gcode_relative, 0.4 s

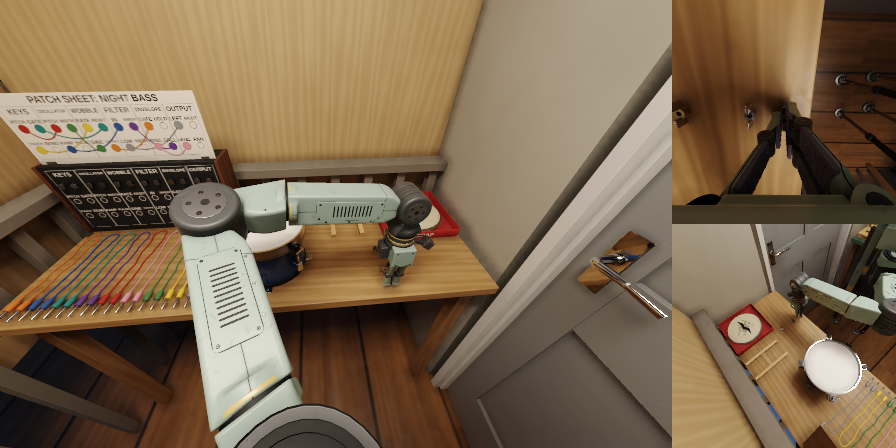R 567 -273 32, 0 0 -100, -99 17 0, 4. Head -16 39. Camera 238 -24 533, 75 -21 -63, -28 -96 0

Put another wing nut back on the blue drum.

G91 G1 X-0.1 Y0.2 Z8.6 A0.0 B0.0 C0.0 S0.0
